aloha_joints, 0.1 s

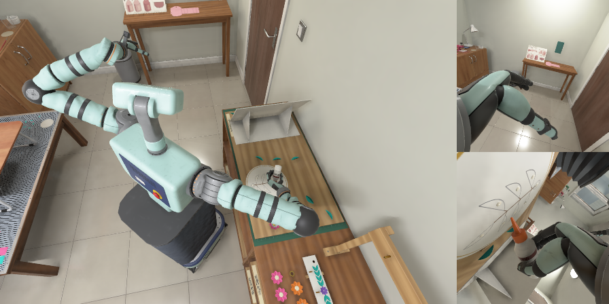R joints 47 94 -99 105 -119 -59 125, 398 -355 91, 94 26 -20, -28 95 -9, 28, tips 13 16 104, 18 56 105, 4 58 105. L joints 76 143 -26 136 -111 86 -73, 329 386 540, 80 -17 -57, -21 -98 0, 81, tips 13 10 103, 18 -89 104, 3 -89 105. Torso joints 266. Base. Camera -171 -441 1065, 45 31 -83, 59 -81 1
[1.330, 2.496, -0.461, 2.381, -1.932, 1.503, -1.266, 1.00, 0.013, 0.010, 0.103, 0.018, -0.089, 0.104, 0.003, -0.089, 0.105, 0.816, 1.646, -1.721, 1.837, -2.074, -1.029, 2.189, 0.35, 0.013, 0.016, 0.104, 0.018, 0.056, 0.105, 0.004, 0.058, 0.105, 0.266, 0.000, 0.000, 0.000]

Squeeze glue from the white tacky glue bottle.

[1.332, 2.497, -0.465, 2.381, -1.931, 1.502, -1.267, 1.00, 0.013, 0.010, 0.103, 0.018, -0.089, 0.104, 0.003, -0.089, 0.105, 0.810, 1.649, -1.702, 1.945, -2.057, -0.915, 1.980, 0.17, 0.013, 0.028, 0.102, 0.018, 0.048, 0.103, 0.004, 0.055, 0.104, 0.266, 0.000, 0.000, 0.000]
